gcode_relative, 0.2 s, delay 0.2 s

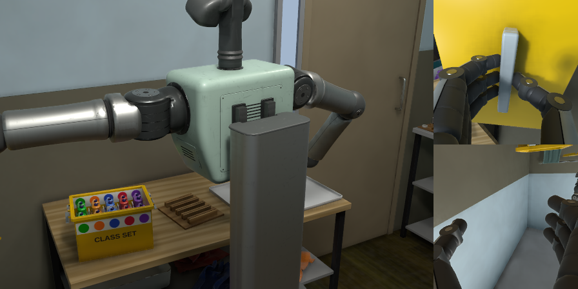R 460 -331 271, 57 82 -1, -82 57 0, 102, tips 0 -61 145, 23 59 147, 0 59 147, -23 59 147. L 402 713 262, 1 0 -100, 54 84 1, 10, tips 0 15 144, 23 -13 146, 0 -13 146, -23 -13 146. Base. Camera -899 709 963, 77 -54 -35, -57 -82 -1

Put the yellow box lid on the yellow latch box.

T1 G91 G1 X0.0 Y0.0 Z0.0 A0.0 B0.0 C0.0 S102.2
T2 G91 G1 X3.3 Y-10.5 Z1.9 A-0.1 B0.1 C-1.5 S0.0
